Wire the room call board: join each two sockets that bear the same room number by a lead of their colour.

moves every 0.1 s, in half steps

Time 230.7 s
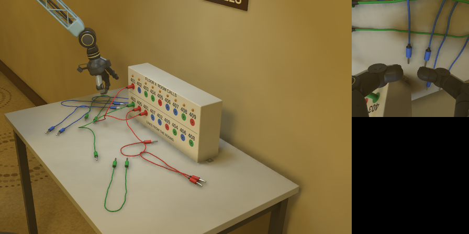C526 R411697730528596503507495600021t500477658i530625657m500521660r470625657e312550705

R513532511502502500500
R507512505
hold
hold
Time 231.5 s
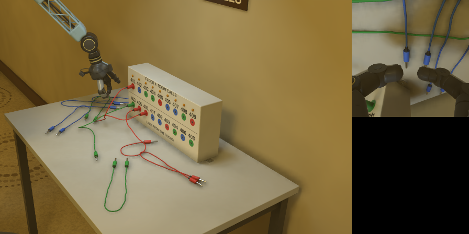C526 R412704731528596504508494599021t500477658i530625657m500521660r470625657e315555707

R505552495500496498500
R505562495500496500500e542524505
R505564495
R502556498500498500500
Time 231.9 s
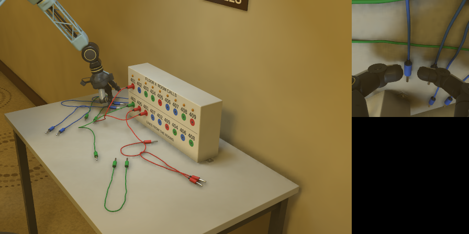C526 R414714730528596504506494600021t500477658i530625657m500521660r470625657e322560708

R498544498
R498528500502498500500
R502516500
R502510500t500500501
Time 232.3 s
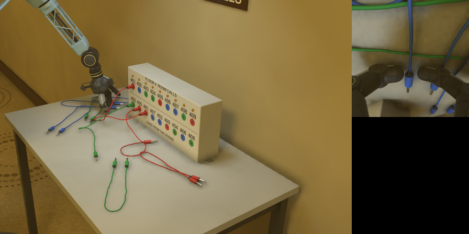C526 R413721730528596504505494600019t500478656i530625657m500521660r470625657e325564709

Rt500499502
R500508502
Rt500499503m500500501
Rt500498504
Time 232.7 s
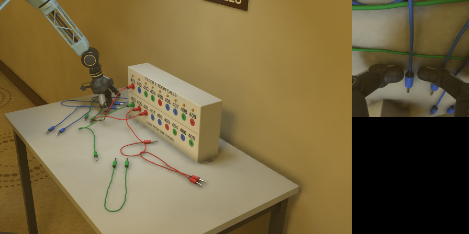C526 R413721730528596504505494600019t500478656i530625657m500521659r470625657e325564709

Rt500501503m500497501
Rt500503502m500495500
hold
Rt500503501m500495500
